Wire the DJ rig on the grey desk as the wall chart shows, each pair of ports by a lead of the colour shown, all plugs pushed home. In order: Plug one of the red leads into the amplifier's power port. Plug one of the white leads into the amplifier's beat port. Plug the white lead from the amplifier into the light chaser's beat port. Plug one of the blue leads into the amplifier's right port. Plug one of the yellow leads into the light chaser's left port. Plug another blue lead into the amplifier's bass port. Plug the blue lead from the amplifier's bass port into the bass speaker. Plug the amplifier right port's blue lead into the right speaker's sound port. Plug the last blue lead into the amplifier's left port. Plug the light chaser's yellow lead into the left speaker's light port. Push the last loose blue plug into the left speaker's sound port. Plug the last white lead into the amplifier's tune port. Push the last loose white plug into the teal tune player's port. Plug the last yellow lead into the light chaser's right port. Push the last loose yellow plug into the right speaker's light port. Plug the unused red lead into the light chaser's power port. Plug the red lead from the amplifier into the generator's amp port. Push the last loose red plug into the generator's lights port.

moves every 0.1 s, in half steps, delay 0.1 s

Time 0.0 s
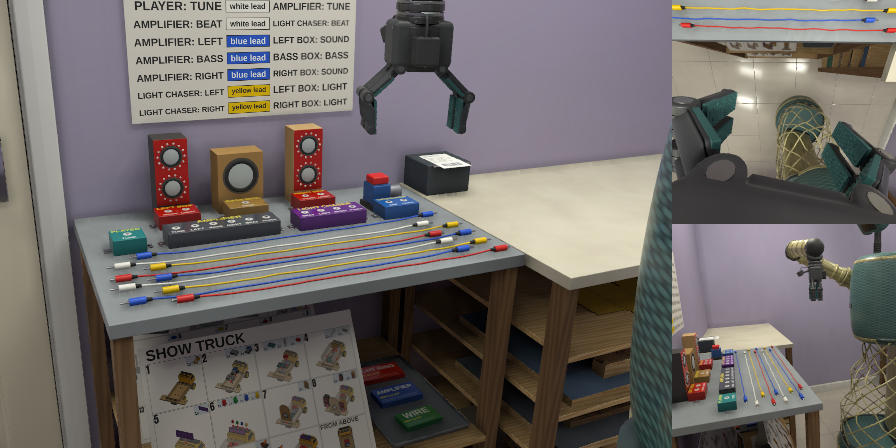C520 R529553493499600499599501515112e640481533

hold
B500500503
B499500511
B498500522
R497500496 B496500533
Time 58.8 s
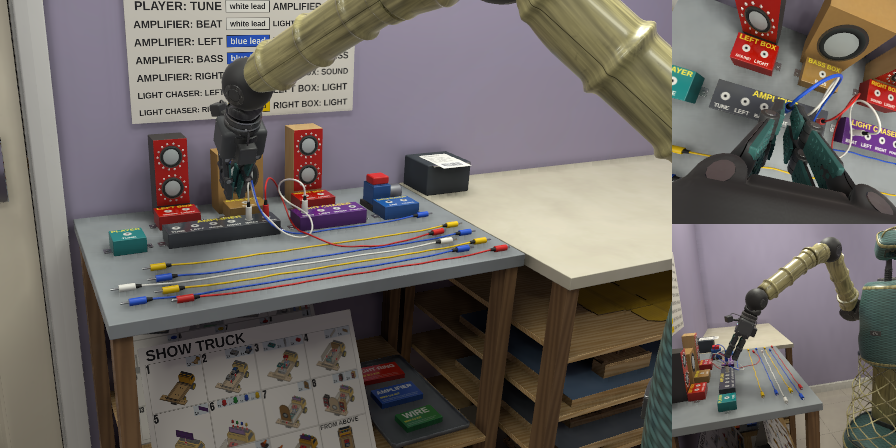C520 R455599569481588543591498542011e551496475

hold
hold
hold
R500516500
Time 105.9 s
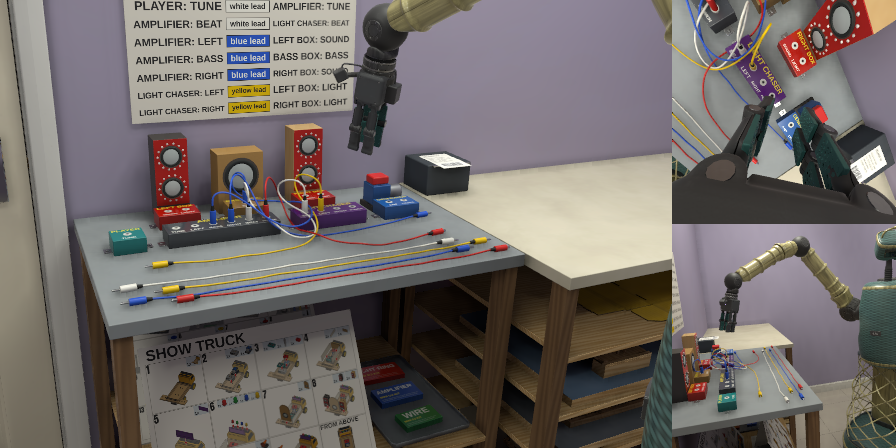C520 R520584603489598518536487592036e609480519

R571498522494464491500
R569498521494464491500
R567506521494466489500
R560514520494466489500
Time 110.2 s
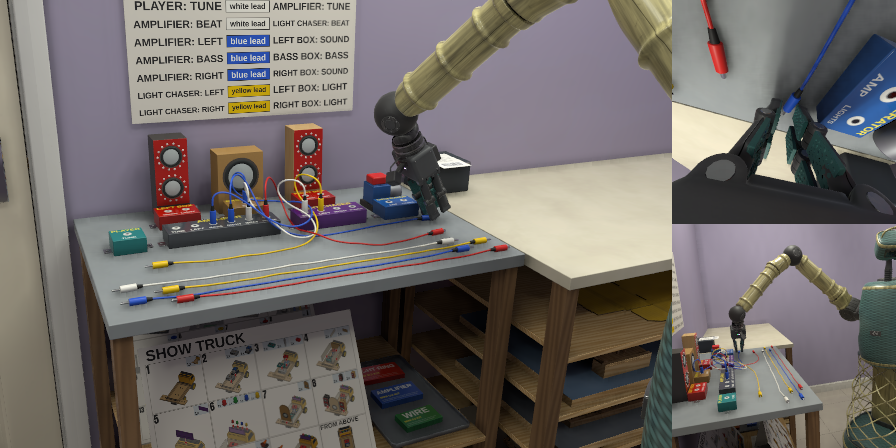C520 R555619606545587522455500589018e597493527

R487498494515502469500
R487498494515500469500
R485498493515500467500e419538467
R486500492515500467500e424542469
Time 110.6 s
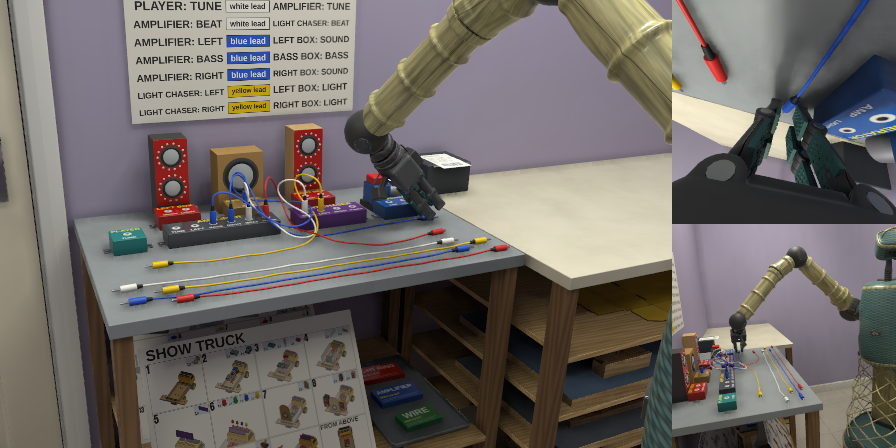C520 R553619605563571531456501590018e577498519

R489500496517500469500e425546468
R491500497515500471500
R495500497509500480500
R498500498
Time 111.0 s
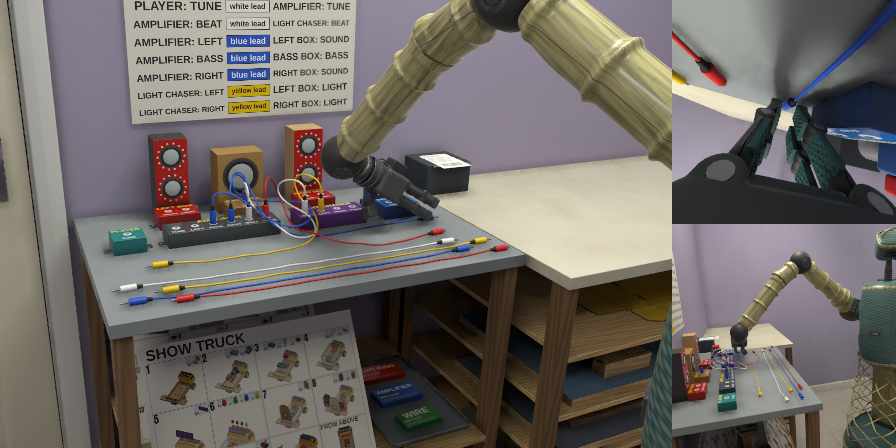C520 R550618604578551537456501590018e562508512

hold
hold
hold
hold
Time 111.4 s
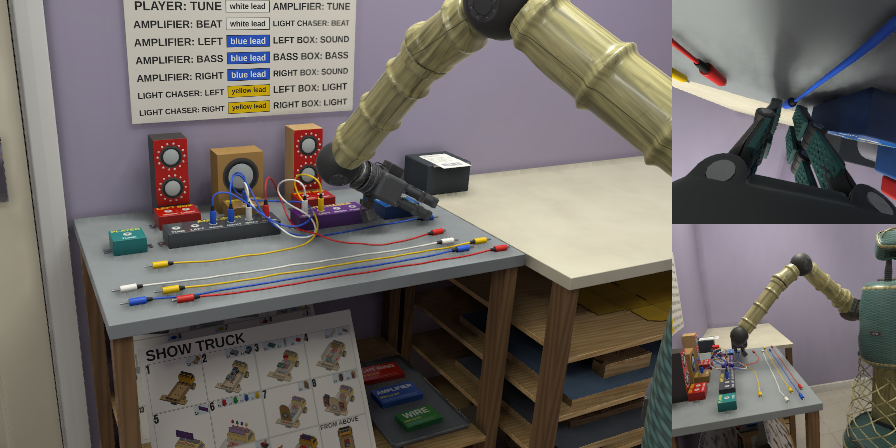C520 R550618604579548538456501590018e560509512

R500502498
R502504500
R502506500
R502504500
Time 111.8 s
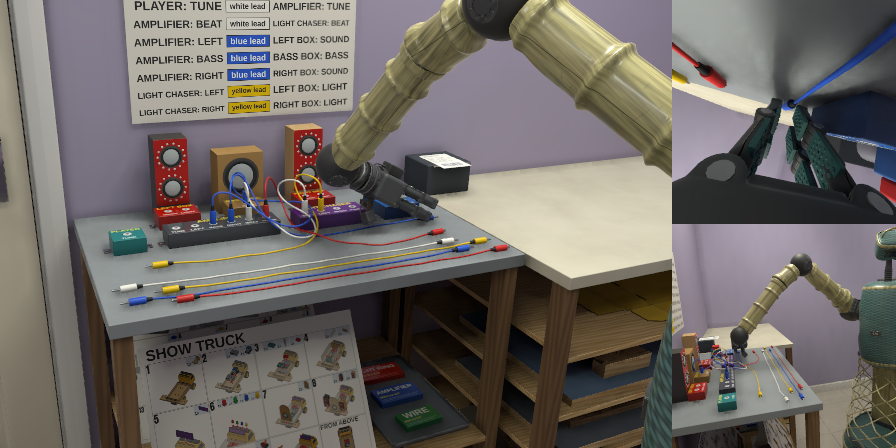C520 R550619604579548538456501590018e560510512

R500502498
R500500498500500500482
hold
hold
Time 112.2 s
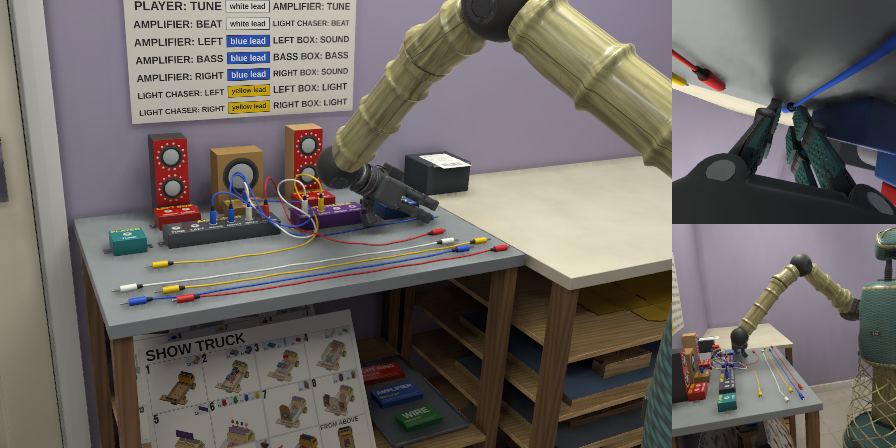C520 R550620604579548538456501590015e559510512

hold
R498498500
hold
hold
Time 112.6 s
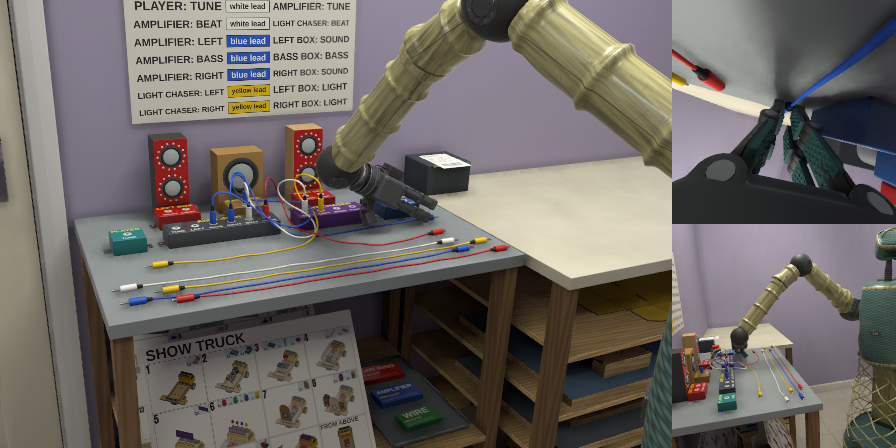C520 R550620604579548538456501590011e559510512

R500500498
hold
R500496498
R495480497
R489462496501502504500
R485446495504508513500
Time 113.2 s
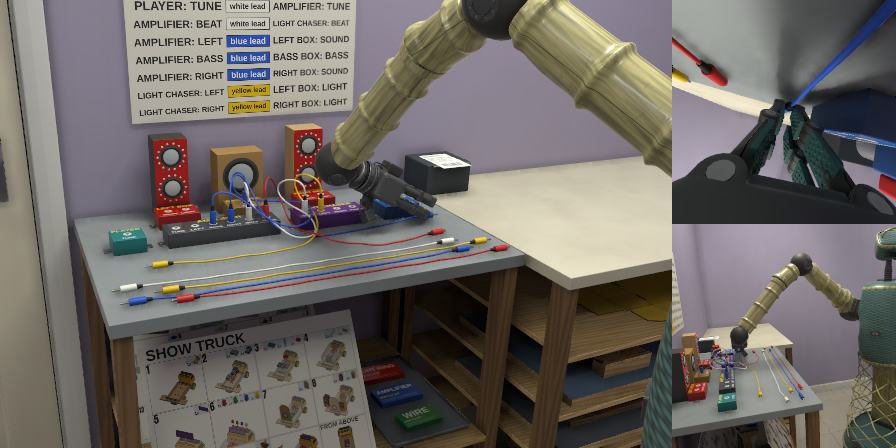C520 R549617603579548538456501590011e559509511

R483438497510516521500
R484438501510520525500
R482442503511522529500e539464505
R481446505511522529500
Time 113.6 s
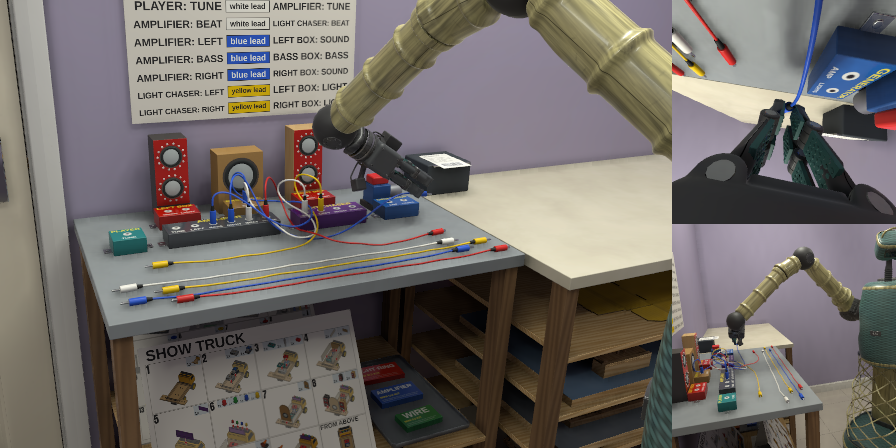C520 R545604603575558532468489594011e565502509

R481446505511522529500
R480448503511522531500
R480448503511522531500
R482446503511522529500
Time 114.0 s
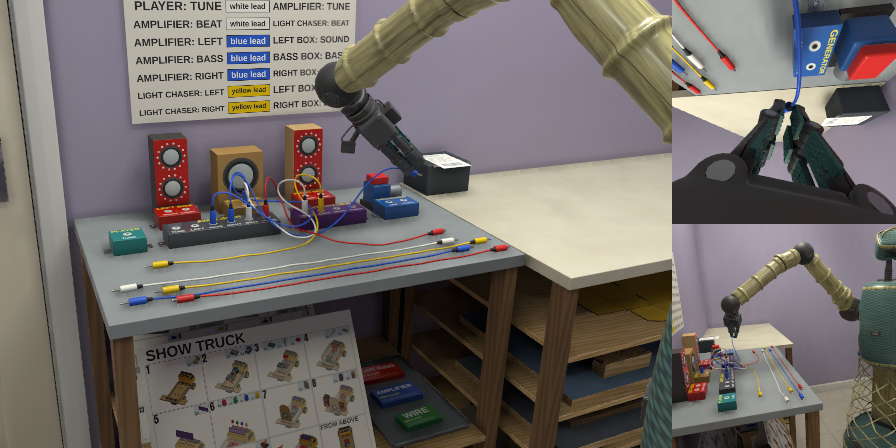C520 R541593604565571526488476596011e573494510

R482450503511522529500
R476454504511522531500
R470460505511522531500
R458472505513522528500
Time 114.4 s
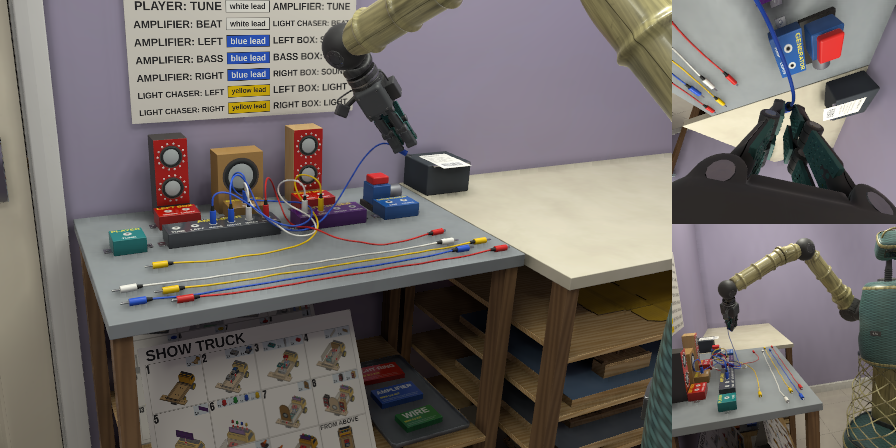C520 R536583605552582522511468594011e579488509

R455486508513522528500
R453496508511522529500
R454498506511522531500
R454500506511522531500
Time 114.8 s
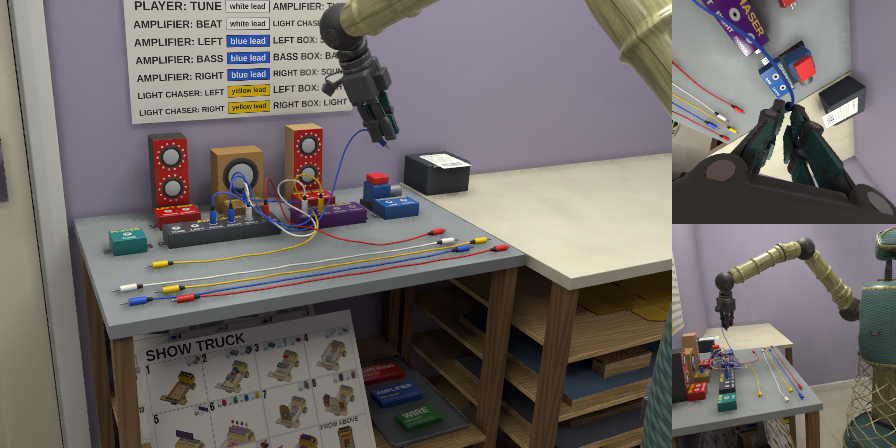C520 R526580607537590522534464587011e581487509

R452500504511520531500
R450500505511520531500e506494501
R450500505513522530500e504494497
R450502505513522530500
